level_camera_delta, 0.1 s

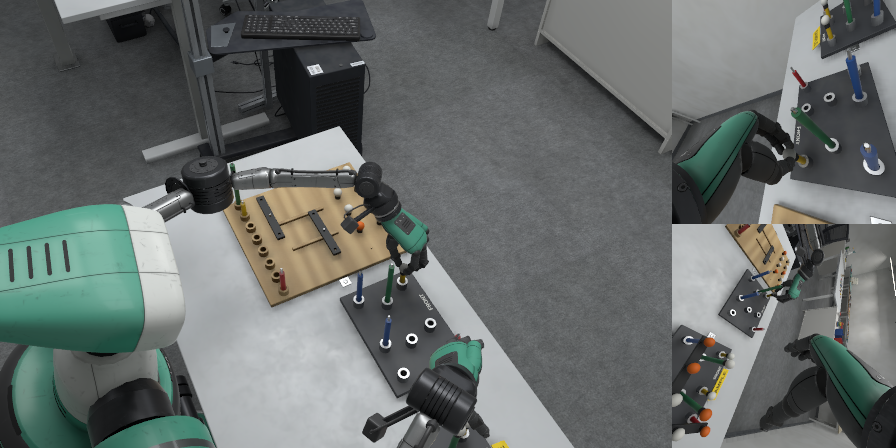R 202 882 394, 54 84 -4, -14 13 98, 96, tips 15 -12 123, 21 106 124, 4 106 125, -13 107 122, -28 104 102. L 153 1124 797, 2 100 0, -83 2 55, 9, tips 15 -35 124, 24 -58 125, 6 -59 125, -10 -41 57, -22 -41 51. Base. Camera 1211, 0 78 63, 100 -1 0

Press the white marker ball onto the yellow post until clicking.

R503501502500500500500 L500505501500500502491t500495498i499504499m500504499r500500500l500500500
